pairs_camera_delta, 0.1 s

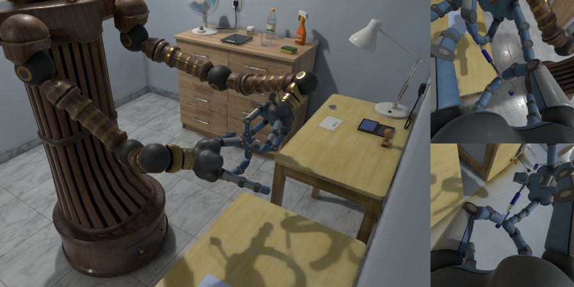R 101 48 999, 92 3 39, 25 -81 -53, 7, tips 0 -14 163, 131 0 169, 1 13 163, -131 0 169. L 116 8 1102, -66 74 -10, -72 -66 -21, 4, tips 0 12 162, 115 0 177, 0 -12 162, -115 0 177. Camera 794, 0 -84 -54

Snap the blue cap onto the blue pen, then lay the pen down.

R: position x=+1 y=-3 z=+7 rotation rx=+0.7 ry=+0.3 rz=+0.5 grip=-7 thumb thumb_x=+0 thumb_y=+2 thumb_z=-1 index index_x=-1 index_y=+0 index_z=+0 middle middle_x=+1 middle_y=-5 middle_z=-3 ring ring_x=+0 ring_y=+0 ring_z=+0 | L: position x=+0 y=+0 z=+0 grip=-4 thumb thumb_x=+0 thumb_y=-4 thumb_z=-3 index index_x=+0 index_y=+0 index_z=+0 middle middle_x=+0 middle_y=+7 middle_z=-5 ring ring_x=+0 ring_y=+0 ring_z=+0
